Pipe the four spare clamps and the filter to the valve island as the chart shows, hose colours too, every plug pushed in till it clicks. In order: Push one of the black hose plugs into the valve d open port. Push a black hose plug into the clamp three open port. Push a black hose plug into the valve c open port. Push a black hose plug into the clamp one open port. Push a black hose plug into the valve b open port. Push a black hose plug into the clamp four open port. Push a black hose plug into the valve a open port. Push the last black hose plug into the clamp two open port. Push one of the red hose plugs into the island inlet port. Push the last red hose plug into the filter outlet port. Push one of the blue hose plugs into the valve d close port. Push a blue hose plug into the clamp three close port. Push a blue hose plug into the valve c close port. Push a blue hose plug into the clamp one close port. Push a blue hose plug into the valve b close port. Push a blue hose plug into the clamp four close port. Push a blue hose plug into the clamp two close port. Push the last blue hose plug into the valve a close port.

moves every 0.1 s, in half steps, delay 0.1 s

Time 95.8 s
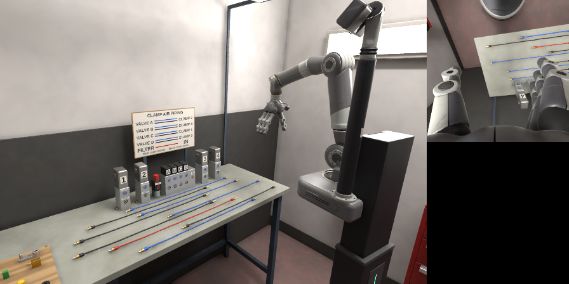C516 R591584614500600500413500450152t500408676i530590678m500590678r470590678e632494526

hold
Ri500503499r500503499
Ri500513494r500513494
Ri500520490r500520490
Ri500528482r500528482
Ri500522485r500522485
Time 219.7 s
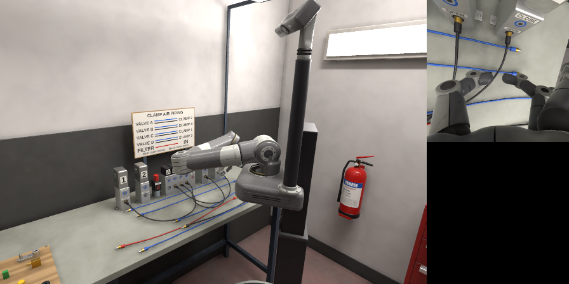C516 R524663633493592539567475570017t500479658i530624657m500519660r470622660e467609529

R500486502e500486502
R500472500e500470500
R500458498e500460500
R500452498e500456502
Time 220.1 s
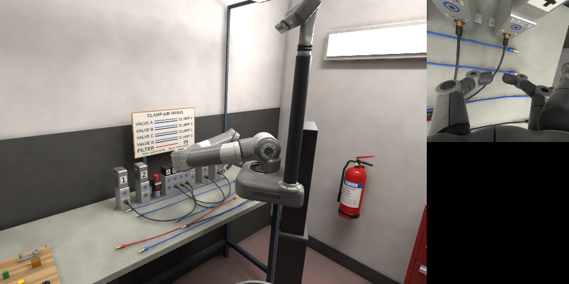C516 R524657633493592539567475570017t500479658i530624657m500519660r470622660e466603530

R500454500e500456502
R500456500e500458502
R500464500e500464500
R500466500e500466500
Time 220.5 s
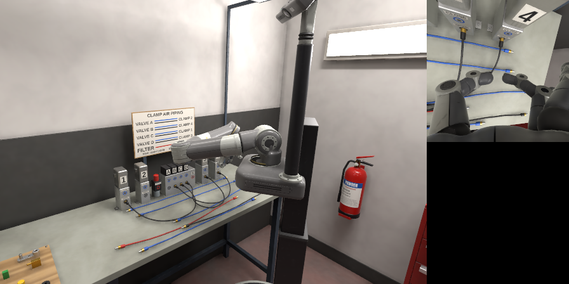C516 R524647633493592539567475570017t500479658i530624657m500519660r470622660e466594530

R500466500e500466500
R500468500e500466500
R500470500e500468500
R500470500e500470500
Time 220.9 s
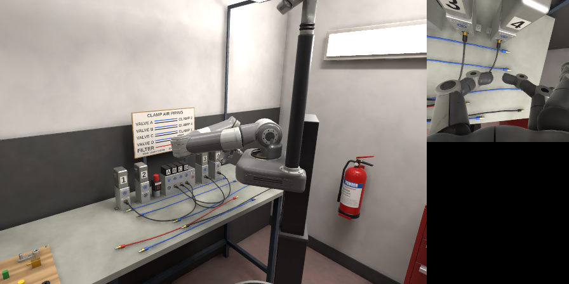C516 R524640633493592539567475570017t500479658i530624657m500519660r470622660e466586530

R500474500e502472500
R500484500e502480498
hold
hold
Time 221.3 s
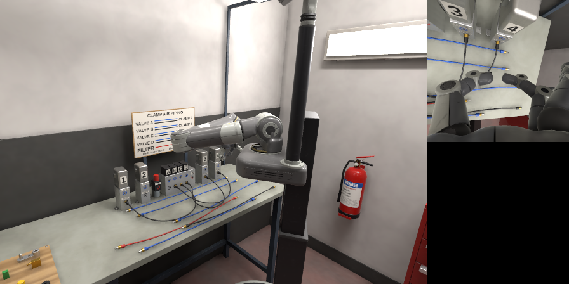C516 R524636633493592539567475570017t500479658i530624657m500519660r470622660e466582529

hold
hold
R503496497
R515484476498502498500
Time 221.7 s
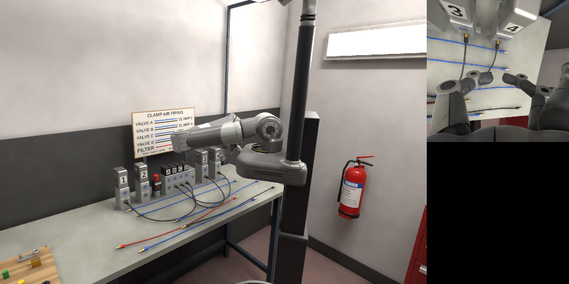C516 R524636633493592539567475570017t500479658i530624657m500519660r470622660e466582529

R527472453495502497500
R533466444493502495500
R530468449493502495500
R518480472
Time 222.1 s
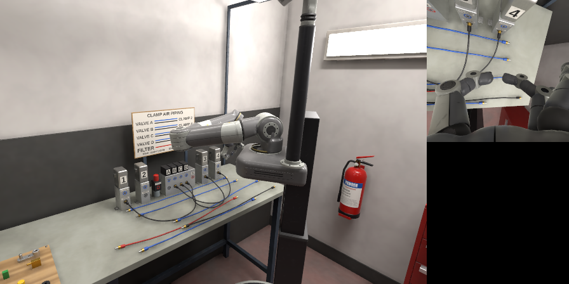C516 R531629621497593536568476570017t500479658i530624657m500519660r470622660e466578526

R506494491
hold
hold
hold
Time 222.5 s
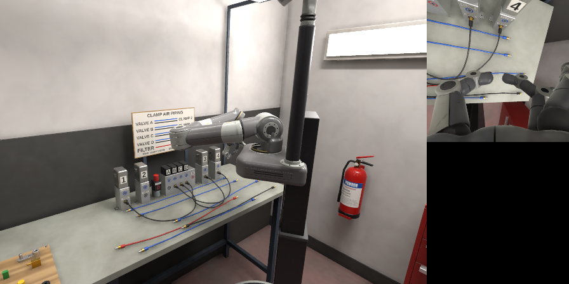C516 R531629620497594535567476570017t500479658i530624657m500519660r470622660e466577526

R500500502
R499502504502502502500
R497504507503506503500
R495506507503508503500
R494508511505510505500
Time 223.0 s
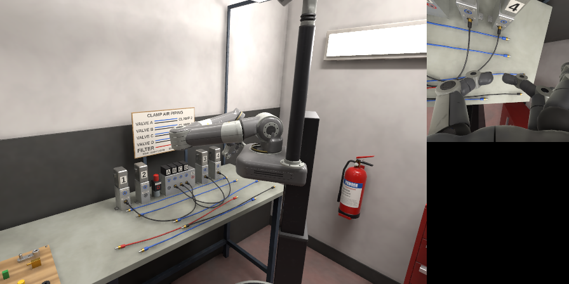C516 R531629621497593536570476567017t500479658i530624657m500519660r470622660e465577525

R493510514508512507500
R493512516508514509500
R494514518508518510500
R492516518509522512500e498486488
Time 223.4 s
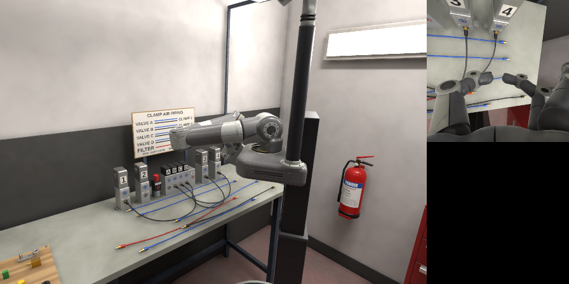C516 R530632625495591541578477559017t500479658i530624657m500519660r470622660e466578524

R492518518511524514500
R494518520512526516500
R494520520512528518500e498492488
R494522520514530517500e498488482
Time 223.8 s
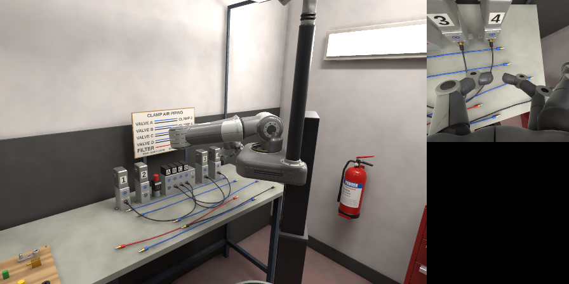C516 R528636629494587549590483541017t500479658i530624657m500519660r470622660e465575522

R497524515514534519500
R499524513513538522500
R502526510513540522500e500490480
R505528505513542522500e499486476
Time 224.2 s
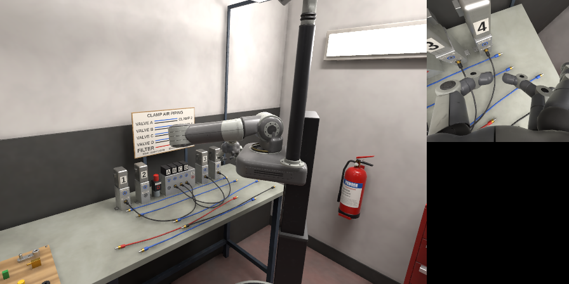C516 R527641633495581559599496513017t500479658i530624657m500519660r470622660e465572519

R508528500513542524500e499490476
R510524498516544525500e502488479
R509520496518548529500e500482471
R507510496521550532500e500474471
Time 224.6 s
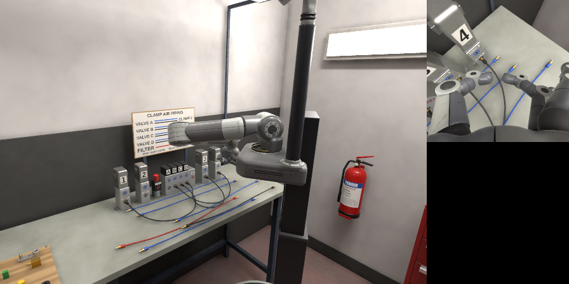C516 R529647634502573568597517480017t500479658i530624657m500519660r470622660e465569514

R502494498524552538500e502466471
R498482498527552541500e502460471
R499474496528552543500e505454474
R502472491526552544500e505448476
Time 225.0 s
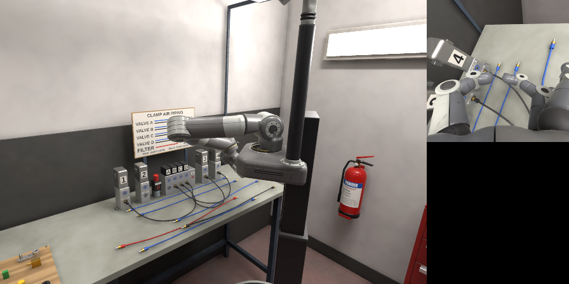C516 R530645633511561579572550452017t500479658i530624657m500519660r470622660e465560509

R507474484524552544500e507450476
R511482473522552546500e509454474
R512492463518554547500e509450476
R514502452514556546500e511450477
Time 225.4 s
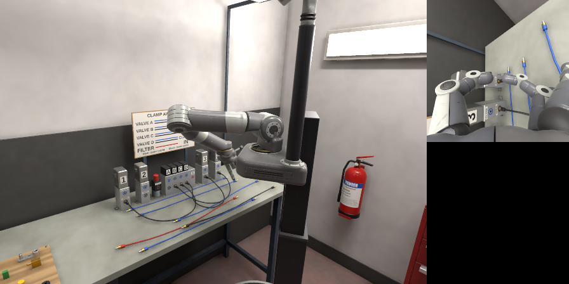C516 R532640629524552582525578443017t500479658i530624657m500519660r470622660e467548504

R512512442510556547500e513452477
R508522431506558546500e516450478
R504532422502558547500e517450482
R494538413498558547500
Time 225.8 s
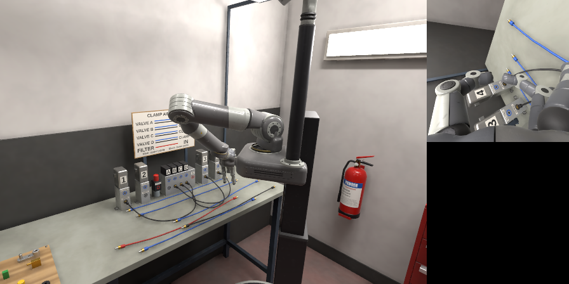C516 R534644614538559572469581450017t500479658i530624657m500519660r470622660e471537500

R486542407494556546500
R475544403491556545500e520450490
R464546399489556543500e520456488
R451544396485552544500e522454489
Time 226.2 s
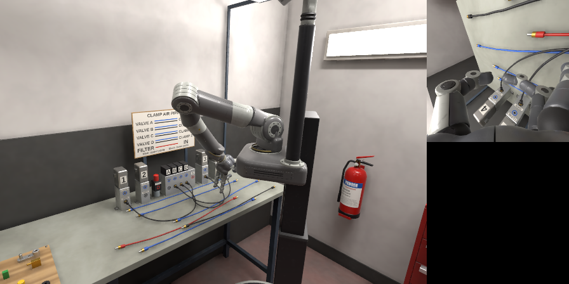C516 R530654592541575552425560472017t500479658i530624657m500519660r470622660e476527495

R445538393482550543500e523454495
R437534395480550541500e523454501
R429528399478548540500e522454506
R424520402477544538500e522456506
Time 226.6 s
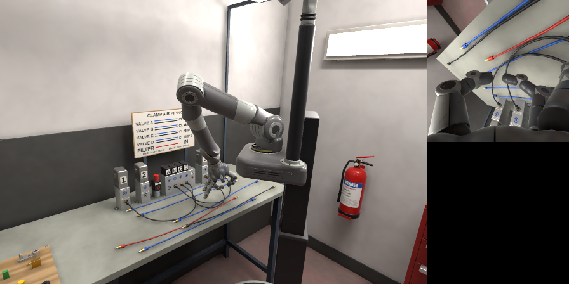C516 R517663567529592527404530501017t500479658i530624657m500519660r470622660e481518493

R420510404477542536500e521460504
R420504411477540536500e521462504
R421496417478538533500e522466506
R423490424478534531500e519468504
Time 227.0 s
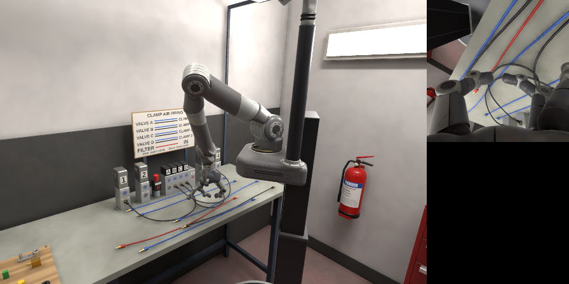C516 R498665545507600506405505530017t500479658i530624657m500519660r470622660e486509492

R424486432478530529500e517474504
R429482437479528525500e517478504
R435478444480526523500
R441478453482522522500
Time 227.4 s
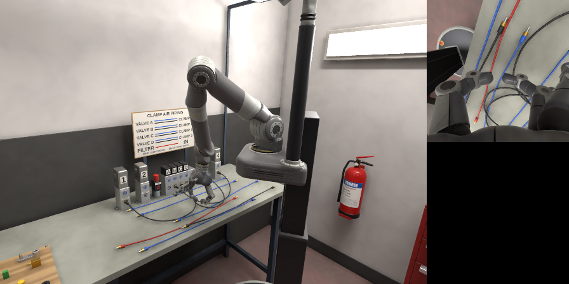C516 R481661529487599491415493552017t500479658i530624657m500519660r470622660e491503492

R447478462484518520500
R454478467485516517500
R461480471487514515500
R469482478488512513500
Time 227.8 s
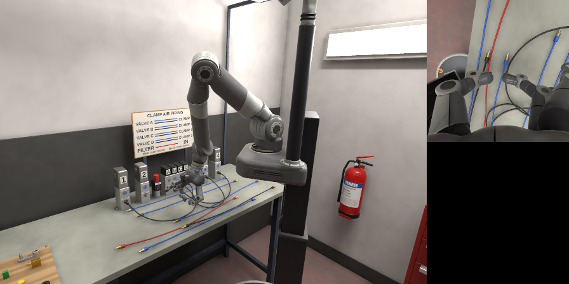C516 R469656520471594483425489565017t500479658i530624657m500519660r470622660e494500492

R476484485492510510500
R483488489493506508500
R490494492495504505500
R495498497
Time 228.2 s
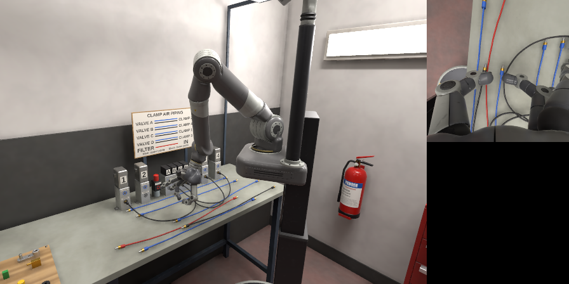C516 R464653517463591480430488571017t500479658i530624657m500519660r470622660e495499492

hold
hold
R516528501498498502500
R535556501495498505500
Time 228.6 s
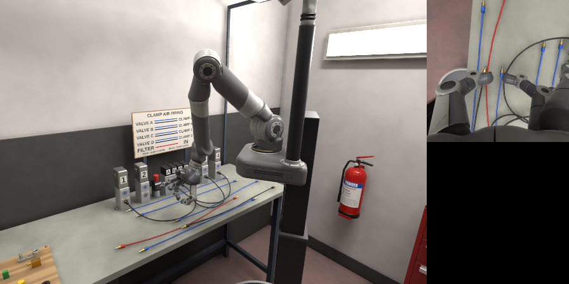C516 R464653516462590479431488571017t500479658i530624657m500519660r470622660e492502491

R543572499491498508500
R545574499491498508500
R541562501493498508500
R531544502495500505500
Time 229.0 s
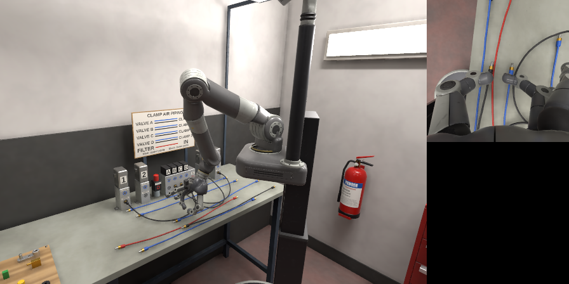C516 R473669516459587474430488570017t500479658i530624657m500519660r470622660e478525490

R516524499
hold
R502500500
hold
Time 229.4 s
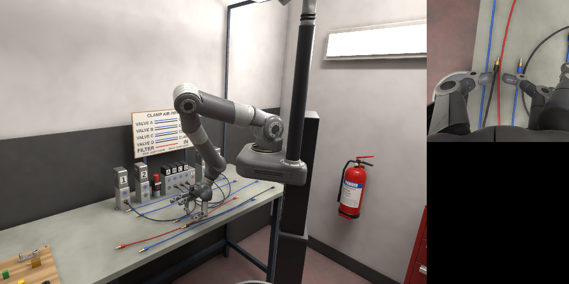C516 R476673516457586473430488571017t500479658i530624657m500519660r470622660e476530491

hold
hold
R490518490500506500500t500502499i500500501m500498499r500503497
R482534481500514500500t500504498i500498502m500494497r500500499
R485538485500512500500t500502499i500499501m500497499r500503497
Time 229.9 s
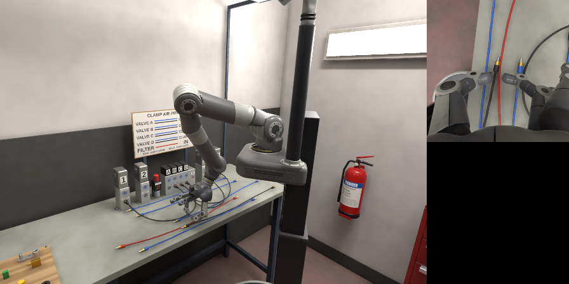C516 R475676515456586474433488573015t500479658i530625656m500518660r470621660e476533488

R490536492500508500500t500504498i500496504m500494498r500501499
R495528497t500500501i500503497m500502502
R500520498m500503502r500503497
Rr500505496
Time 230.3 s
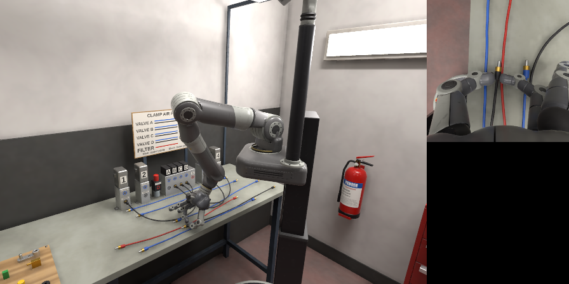C516 R472683513455586476437488577009t500482657i530622660m500514659r470619662e475540487

hold
R500502502t500503501m500496500r500506494
Rt500505501m500495500
Rm500495500
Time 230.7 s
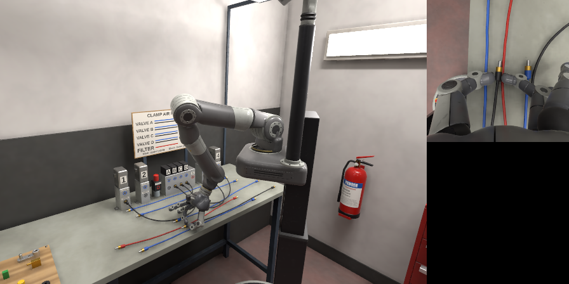C516 R473684513455586476437488577009t500483657i530624657m500516660r470621660e474540487

Rt500504500m500495500
Rt500502499i500499501m500495498r500504496
Rt500506496i500494505m500489494r500502499
Rt500510493i500493506m500482489r500498502
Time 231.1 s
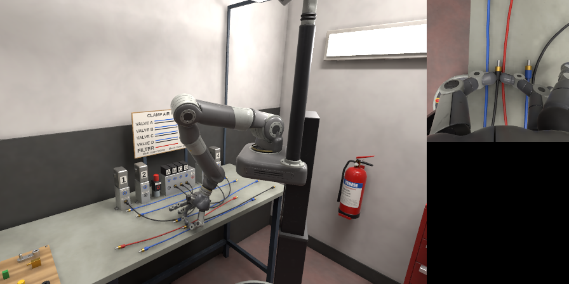C516 R473684513455586476437488577006t500485658i530624657m500514661r470619662e475540487

Rt500511493i500492506r500494504
R498500500i500492506m500481489r500492506
R498492500i500492506r500492506
R496482501i500492505r500492505
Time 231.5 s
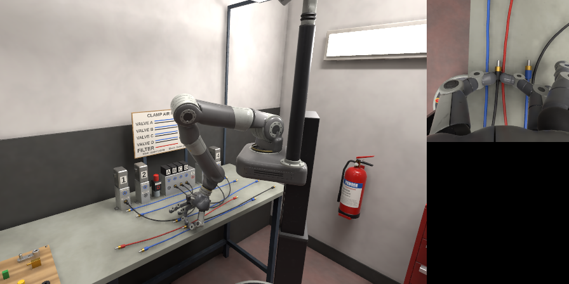C516 R473683513455586476437488577006t500485658i530615665m500514661r470613666e475539486

R490476500i500492505r500492505e508468507
R487476499i500492505e508466507
R492484500i500492505r500494504e505478503
Ri500492505r500494503e502492500
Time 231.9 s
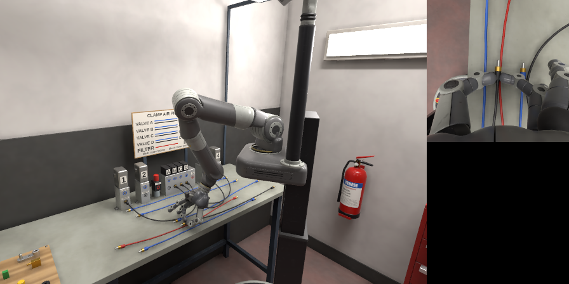C516 R471678513455586476437488577006t500485658i530605671m500514661r470605671e476533487

Ri500492504
hold
R496500499500502502500i500496502r500497501
R479502496500504502500i500497501r500496501
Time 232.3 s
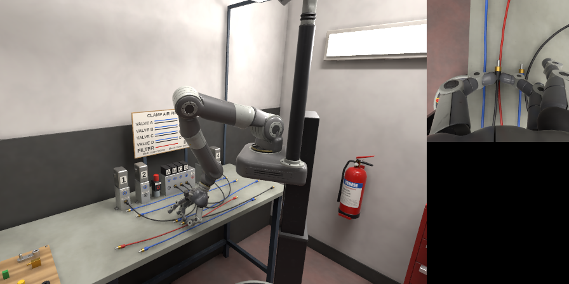C516 R470678513455586476437488577006t500485658i530597675m500514661r470599674e476533487

R460502492500508500500
R447502491500510500500r500497501
R443504490500510500500
R443504490500510500500
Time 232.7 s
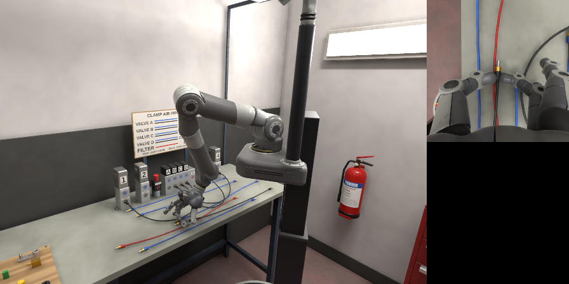C516 R461679511453586479442488580006t500485658i530594676m500514661r470595676e478530486

R445504489502510500500e505486503
R454508494502510500500e501494504
R464514495500508500500e498508498
R481520498
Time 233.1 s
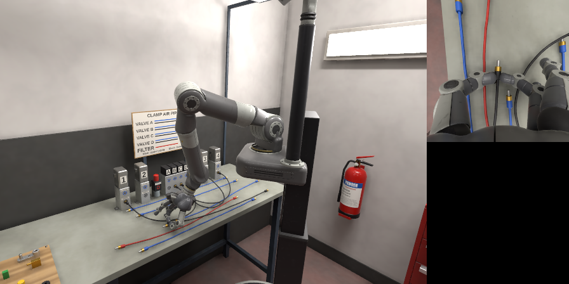C516 R449681509452586483448488584006t500485658i530594676m500514661r470594676e478529487

R493520497t500508495m500486492
R500516500t500503498m500495497
Rt500499500m500501500
R498510502t500498500m500502500
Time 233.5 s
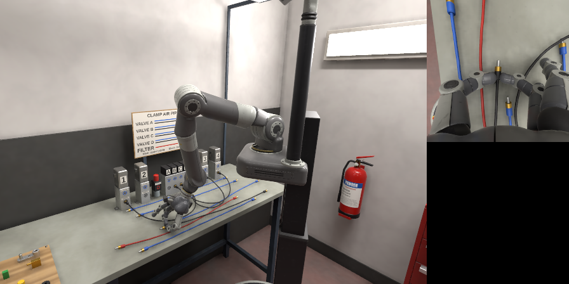C516 R448683509451586486449485585006t500485658i530594676m500514661r470599674e479531483

Rt500496500m500504500
Rt500495500m500505500
Rt500495500i500514493m500505500r500510495
Rt500497500i500517491m500503499r500514492
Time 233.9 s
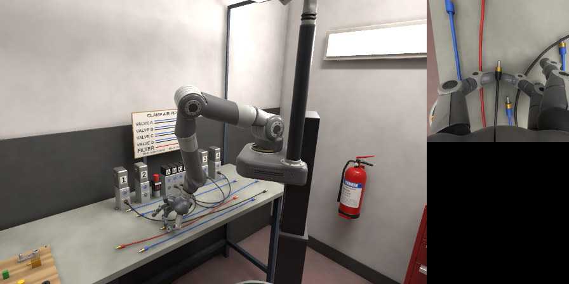C516 R448683509451586486449484585013t500481658i530594676m500518661r470599674e479531483

Ri500521488m500501499r500523485
Ri500518488r500518487
R502504502i500513490r500515488
R509502506i500508493r500506495
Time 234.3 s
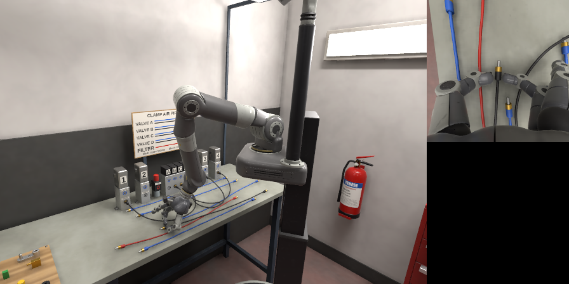C516 R448684509452586484449487585017t500479657i530618663m500519660r470621660e477532486

R519500510
R523500513t500499501i500503497
R523500513r500499501
R514500507
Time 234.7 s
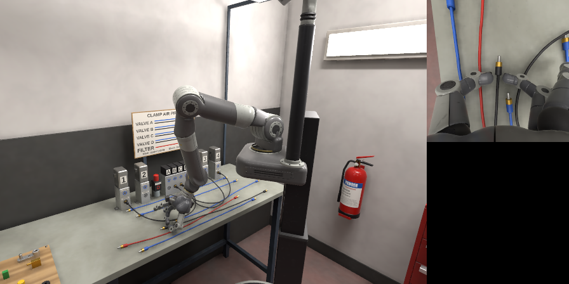C516 R451684511452586483449488585017t500479658i530624657m500519660r470625656e477532487

hold
hold
R503508505500502500500
R504514509500504500500t500504500m500496500
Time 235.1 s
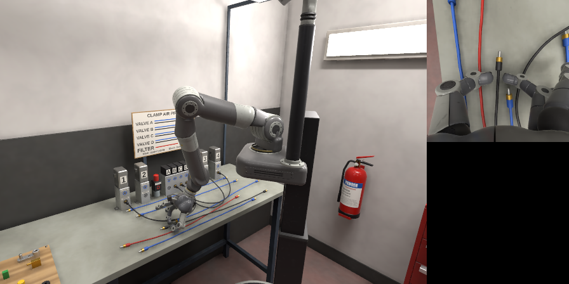C516 R452684512452586483449488585017t500479658i530625657m500519660r470625657e476533487

R504512509t500505500m500495500
R504512507t500502500m500495500
Rt500499501m500495500
Rt500498501m500495500
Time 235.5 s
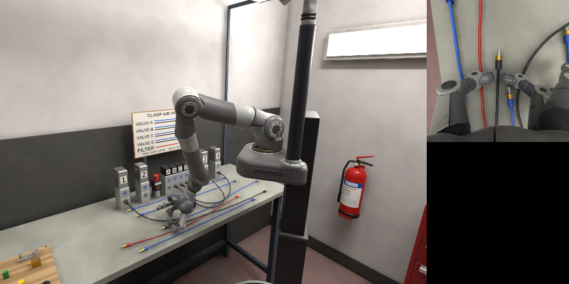C516 R453684512452586483450489586010t500481657i530625657m500515660r470625657e476534487

Rt500498501m500495500
Rm500495500
Rm500495500
Rm500495500
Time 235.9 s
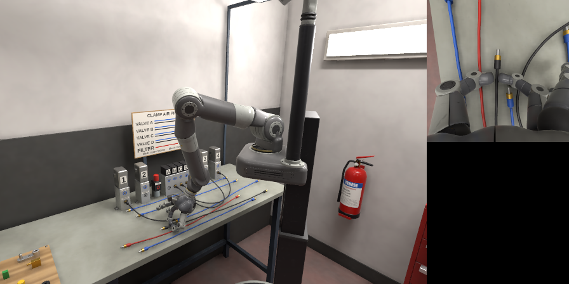C516 R452684512452586483451489586006t500480656i530625657m500509660r470625657e476534488

Rm500495500
Rt500503501i500499501m500496498r500499501
Rt500510497i500496504m500487491r500495504
Rt500518492i500493506m500477481r500493506
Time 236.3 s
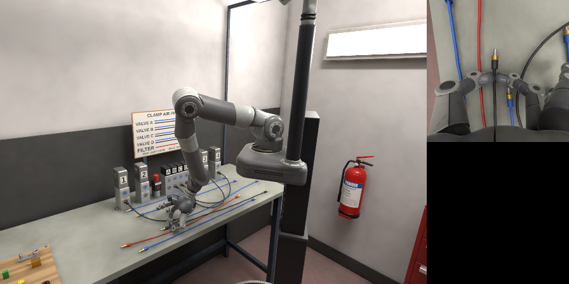C516 R452684512452586483451489586001t500480656i530624657m500505660r470624657e476534488

Rt500522488i500493506m500470474r500493506
R499506506i500492506r500492506
R499498504t500521488i500492506m500469474r500492506
R500486502i500492506r500492506
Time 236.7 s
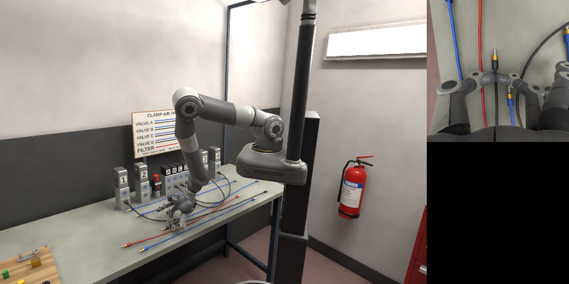C516 R453684513452586484450489586000t500483657i530616664m500505660r470617663e476533487

R500470500t500521487i500492505m500468473r500492505
R500458500t500520487i500492505m500469474r500492505
R500456502t500517490i500492505m500472479r500492505
R500462502t500514492i500492505m500477483r500492505
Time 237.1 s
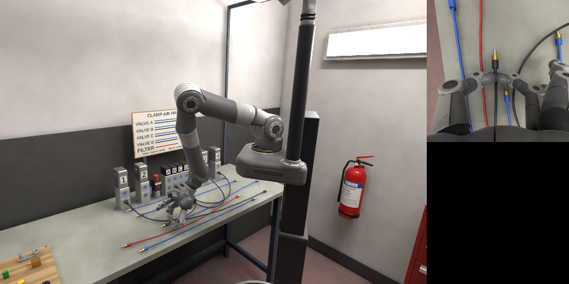C516 R453677513452586484450488586000t500484657i530606670m500505661r470608670e479525487

R500478500t500511495i500492505m500481488r500492505
Rt500511494i500493503m500482488r500491504
R498500500i500497501r500495503
Rr500497501
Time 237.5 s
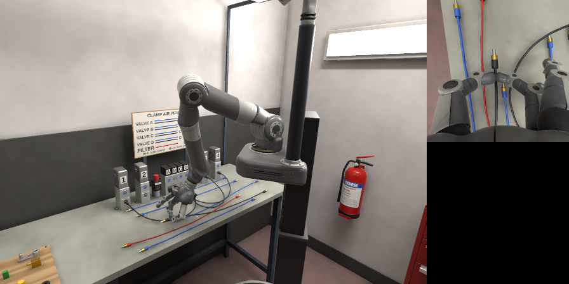C516 R453673513451586484450488586000t500484658i530597676m500505662r470597675e481522488

Ri500498501r500497501
Ri500497501r500499500
R500490508500506500500r500498500e505488505
R501472524502518502500e513470505
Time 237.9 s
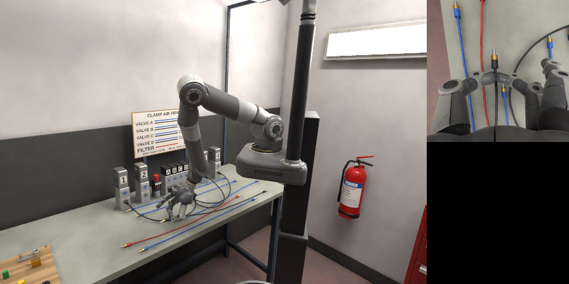C516 R453673513451586484451488586000t500484658i530595676m500505662r470595676e481521488

R501456543505530503500e523458501
R502450557505540505500t500513493m500480486r500501500e528456496
R503456563507546505500t500515492i500501500m500477483
R501470563507548503500t500517490m500474480e528482467
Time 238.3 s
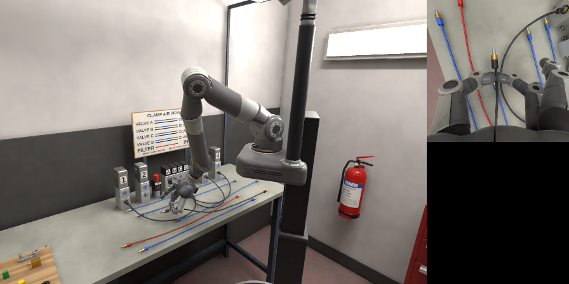C516 R453663524447585500474484595000t500484658i530594676m500505662r470594676e487512488

R500484566507548503500t500518488m500471476e523508446
R502496565509548502500t500520486m500468473e522534422
R502502565511548502500t500522485m500466470e527560398
R499504564511546502500e529572398
